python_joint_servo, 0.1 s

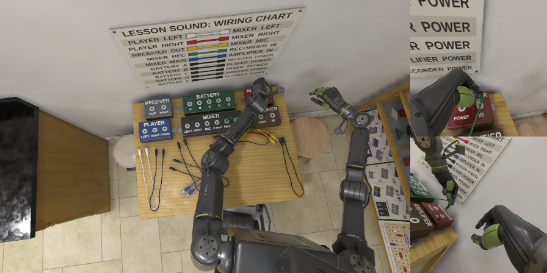R joints 52 22 -17 48 94 -55 -70, 705 -197 975, 41 46 -79, 54 58 62, 6, tips 15 32 124, 15 62 126, 6 43 74, -10 40 66, -22 39 60. L joints 62 3 -49 48 25 -47 76, 735 3 945, 25 -56 -79, -91 -42 0, 0, tips 11 -42 125, 16 -53 126, 7 -45 65, -10 -42 58, -22 -41 52. Torso joints 460. Base. Camera 239 246 1965, 21 3 -98, 13 -99 0
right.servo_j([0.905, 0.386, -0.304, 0.834, 1.635, -0.953, -1.214])
right.gripper.move(0.006)
right.move_thumb(0.015, 0.032, 0.124)
right.move_index(0.015, 0.062, 0.126)
right.move_middle(0.006, 0.043, 0.074)
right.move_ring(-0.010, 0.040, 0.066)
right.move_little(-0.022, 0.039, 0.060)
left.servo_j([1.075, 0.057, -0.856, 0.841, 0.437, -0.828, 1.324])
left.gripper.move(0.000)
left.move_thumb(0.011, -0.042, 0.125)
left.move_index(0.016, -0.053, 0.126)
left.move_middle(0.007, -0.045, 0.065)
left.move_ring(-0.010, -0.042, 0.058)
left.move_little(-0.022, -0.041, 0.052)
torso.move(0.460)
base.move(0.000, 0.000, 0.000)

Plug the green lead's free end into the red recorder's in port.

right.move_index(0.016, 0.061, 0.125)
right.move_little(-0.021, 0.039, 0.060)
left.servo_j([1.055, 0.065, -0.811, 0.832, 0.517, -0.788, 1.297])
left.move_thumb(0.015, -0.051, 0.122)
left.move_index(0.018, -0.043, 0.123)
left.move_ring(-0.010, -0.042, 0.057)
left.move_little(-0.021, -0.041, 0.052)
